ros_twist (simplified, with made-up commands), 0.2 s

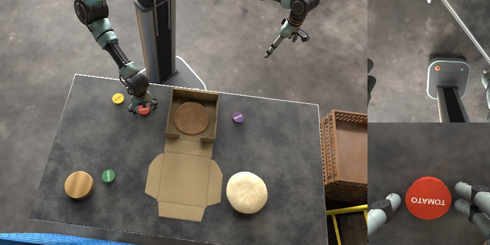R 293 -362 18, 1 0 -100, 25 97 1, 66, tips 0 -43 146, 12 39 147, -12 40 146. L 492 221 240, 0 0 -100, 0 -100 0, 126, tips 0 75 145, 12 -74 147, -12 -74 147. Base. Camera 806 -569 1172, -28 25 -93, 61 79 3

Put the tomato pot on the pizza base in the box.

right_twist: {linear: {x: 0.000, y: 0.000, z: 0.000}, angular: {x: 0.00, y: 0.00, z: 0.00}}
right_gripper: {position: 0.051}
right_thumb: {thumb_x: 0.000, thumb_y: 0.046, thumb_z: -0.001}
right_index: {index_x: 0.000, index_y: -0.047, index_z: 0.000}
right_middle: {middle_x: 0.000, middle_y: -0.047, middle_z: 0.000}
left_twist: {linear: {x: 0.000, y: 0.000, z: 0.000}, angular: {x: 0.00, y: 0.00, z: 0.00}}
left_gripper: {position: 0.126}
left_thumb: {thumb_x: 0.000, thumb_y: 0.000, thumb_z: 0.000}
left_index: {index_x: 0.000, index_y: 0.000, index_z: 0.000}
left_middle: {middle_x: 0.000, middle_y: 0.000, middle_z: 0.000}
cmd_vel: {linear: {x: 0.000, y: 0.000}, angular: {z: 0.00}}
